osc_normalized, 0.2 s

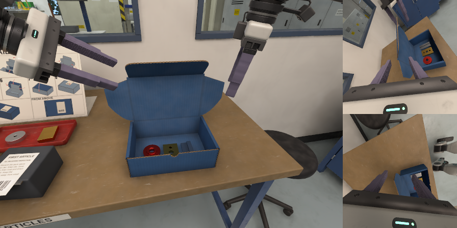R 598 -163 206, 8 14 -99, -95 31 -4, 88. L 537 168 258, 51 -66 -55, -82 -19 -54, 64. Base. Head 2 34. Camera 159 3 393, 83 3 -56, 3 -100 0

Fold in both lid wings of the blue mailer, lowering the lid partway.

[0.000, 0.000, 0.000, 0.000, 0.000, 0.000, -0.37, 0.005, 0.070, -0.056, 0.147, 0.288, 0.217, -0.09, 0.000, 0.000, 0.000, 0.000, 0.000]
